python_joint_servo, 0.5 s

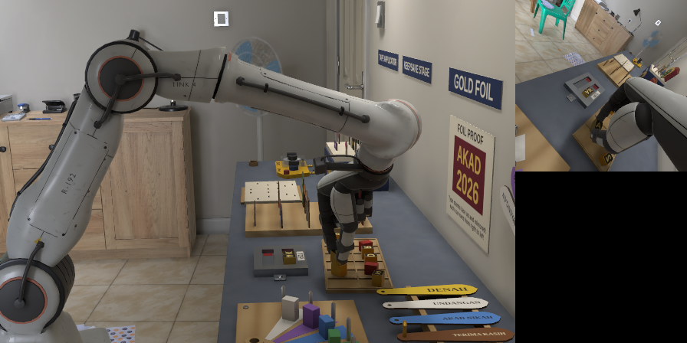R joints 14 22 87 9 99 -141, 597 14 875, 0 6 -100, 5 100 6, 6, tips 22 47 176, 23 86 177, 9 64 89, -14 60 79, -31 59 72. Torso joints 320. Base. Camera 86 -990 1298, 33 92 -23, 94 -34 -3
arm.servo_j([0.241, 0.377, 1.525, 0.164, 1.733, -2.459])
arm.gripper.move(0.006)
arm.move_thumb(0.022, 0.047, 0.176)
arm.move_index(0.023, 0.086, 0.177)
arm.move_middle(0.009, 0.064, 0.089)
arm.move_ring(-0.014, 0.060, 0.079)
arm.move_little(-0.031, 0.059, 0.072)
torso.move(0.320)
base.move(0.000, 0.000, 0.000)

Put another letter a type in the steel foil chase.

arm.servo_j([0.149, 0.106, 1.849, 0.524, 1.110, -1.788])
arm.gripper.move(0.000)
arm.move_thumb(0.025, 0.073, 0.168)
arm.move_index(0.026, 0.062, 0.168)
arm.move_ring(-0.014, 0.061, 0.079)
arm.move_little(-0.030, 0.059, 0.072)
